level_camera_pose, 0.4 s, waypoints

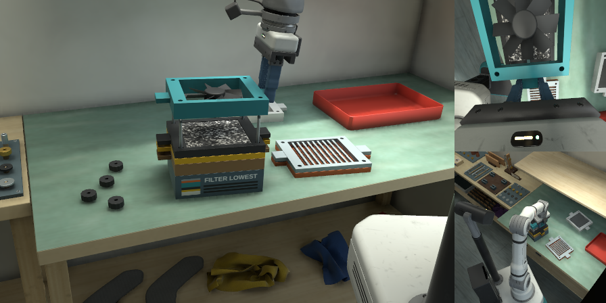R 84 321 903, -11 99 -3, -21 1 98, 32. Camera 1302, 1 45 90, 100 -3 0
R521580476489599497479501598032

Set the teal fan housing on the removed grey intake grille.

R531570478490599497479500598000
